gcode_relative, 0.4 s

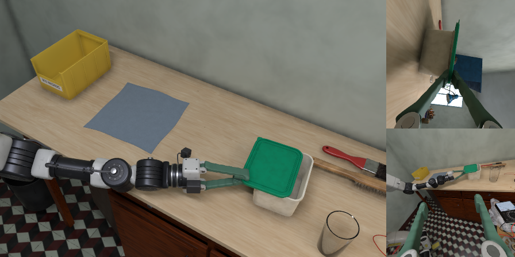R 518 -241 272, 29 88 -38, 93 -36 -12, 124. L 817 190 97, 97 -25 1, -1 0 100, 1. Camera 539 -327 874, 18 67 -72, 97 -24 1

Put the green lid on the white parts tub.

T2 G91 G1 X0.0 Y0.0 Z0.0 A0.0 B0.0 C0.0 S41.3
